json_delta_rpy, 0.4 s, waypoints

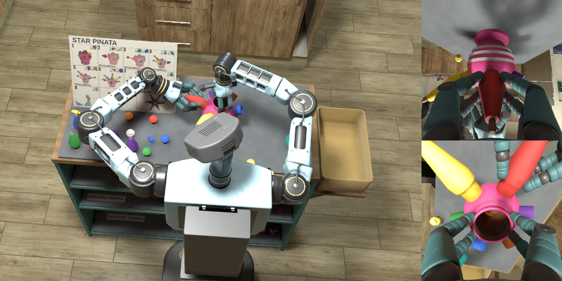R 489 4 1031, 1 0 -100, 95 32 1, 53, tips 18 -33 130, 19 36 131, -19 36 131, -19 -34 130. L 500 98 1007, -8 -89 -46, 100 -9 0, 24, tips 19 20 130, 19 -20 130, -19 -21 131, -19 21 131. Base. Camera -635 45 2566, 53 -1 -85, 5 -100 4

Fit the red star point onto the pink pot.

{"right": {"position": {"x": -1.2, "y": 0.2, "z": -5.5}, "rotation": {"roll": 0.0, "pitch": 0.2, "yaw": 0.1}, "grip": 0.34, "thumb": {"thumb_x": -0.8, "thumb_y": 11.1, "thumb_z": -1.7}, "index": {"index_x": 2.0, "index_y": -22.9, "index_z": -4.9}, "middle": {"middle_x": 2.0, "middle_y": -22.9, "middle_z": -4.9}, "ring": {"ring_x": 2.0, "ring_y": 19.8, "ring_z": -3.9}}, "left": {"position": {"x": -0.1, "y": -2.3, "z": -0.6}, "grip": 0.26, "thumb": {"thumb_x": 0.1, "thumb_y": 3.6, "thumb_z": 0.2}, "index": {"index_x": 0.0, "index_y": -3.5, "index_z": 0.1}, "middle": {"middle_x": 0.0, "middle_y": -3.4, "middle_z": 0.1}, "ring": {"ring_x": 0.0, "ring_y": 3.5, "ring_z": 0.1}}, "base": {"forward": 0.0, "left": -0.1, "turn_left": 0.0}}
